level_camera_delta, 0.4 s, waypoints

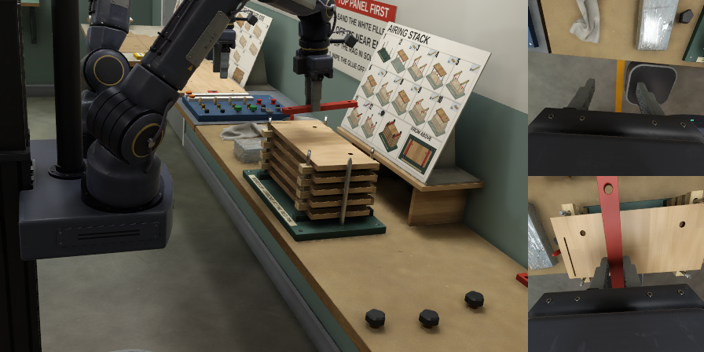R 142 372 1448, 8 100 3, 33 0 -94, 21. L -94 379 1773, 0 100 0, 33 0 -95, 66. Base. Camera 606, 3 36 93, 100 -8 0

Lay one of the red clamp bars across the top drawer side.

R469512560498500507479 L500500500 B500500500
